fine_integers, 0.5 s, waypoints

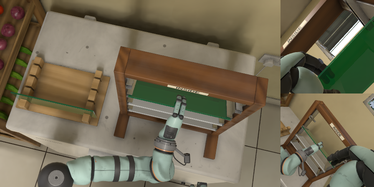R 311 -145 1353, 0 0 -100, 100 0 0, 81, tips 13 -10 103, 18 89 104, 3 90 105. L 603 -132 1137, 94 -15 -31, -30 6 -95, 21, tips 12 -23 105, 20 -56 105, 6 -56 105. Base. Camera 347 -17 2026, 29 0 -96, 8 -100 2
31115,-14506,135290,-22186,-22196,13,8060,1260,-1032,10331,1784,8896,10429,338,8961,10529,60273,-13248,113710,-13250,15766,-11304,2073,1222,-2262,10474,2021,-5606,10521,556,-5586,10530,0,0,0

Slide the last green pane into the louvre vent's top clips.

31120,-14525,135291,-22187,-22197,13,8060,1258,-1031,10331,1784,8896,10429,337,8961,10529,58318,-12827,114795,-13247,15766,-11303,2017,1228,-2304,10495,2023,-5660,10503,569,-5574,10546,1,4,1
